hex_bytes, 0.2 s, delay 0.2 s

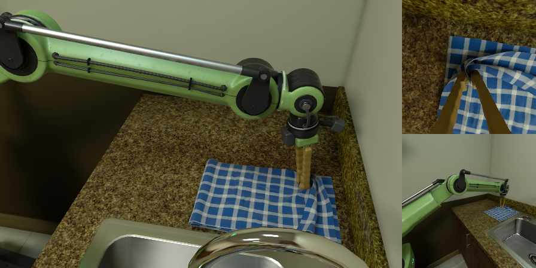R 251 619 653, 18 98 3, 18 0 -98, 2. Camera 1555, 0 59 81, 100 0 0

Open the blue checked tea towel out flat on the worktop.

7DA7D6738800800800FFF
